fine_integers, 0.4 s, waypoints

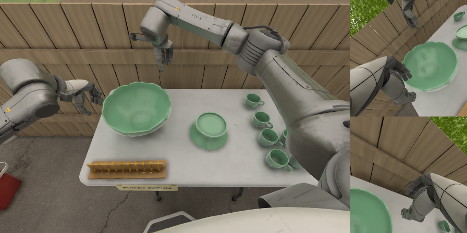R 766 -131 288, -5 1 -100, 87 -49 -5, 41, tips 14 23 134, 25 79 135, 6 80 135, -11 81 131. L 597 177 269, -3 0 -100, -85 53 3, 41, tips 14 -23 134, 25 -79 135, 6 -80 135, -11 -81 131. Base. Head -15 52. Camera 130 -19 726, 59 -16 -79, -26 -97 0
76598,-13128,28784,-26763,-15717,583,4104,1403,2258,13351,2469,7943,13511,636,8020,13516,-1121,8063,13140,59700,17694,26870,15080,-27231,-205,4087,1401,-2259,13371,2472,-7919,13538,637,-8013,13513,-1116,-8078,13135,0,0,0,-2620,9056

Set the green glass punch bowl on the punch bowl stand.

80086,-8521,18499,-28751,-12767,105,4170,1362,2189,13393,2469,7944,13479,635,7995,13484,-1126,8061,13136,56008,13527,18484,12652,-28713,65,4169,1357,-2187,13346,2472,-7990,13506,636,-7988,13481,-1120,-8073,13131,0,10,3,-2597,9056
